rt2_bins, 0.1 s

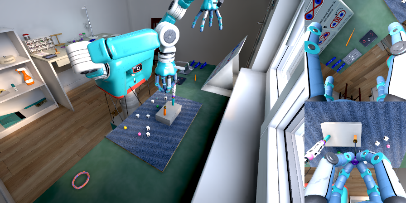R 515 -251 197, 0 0 -100, -69 -73 0, 9, tips 0 -11 123, 11 0 122, 0 11 123, -12 0 123. L 522 162 368, 0 0 -100, 0 -100 0, 126, tips 0 73 123, 73 0 123, 0 -73 123, -73 0 123. Base. Camera 767 -692 514, -48 64 -60, 82 57 -5

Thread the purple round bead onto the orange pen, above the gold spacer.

0 128 128 125 128 128 128 255 128 128 128 128 128 128 128 128 128 128 128 128 128 128 128 128 128 128 0 128 128 128 128 128 128 128 128 128 128 128 128 128 128 128
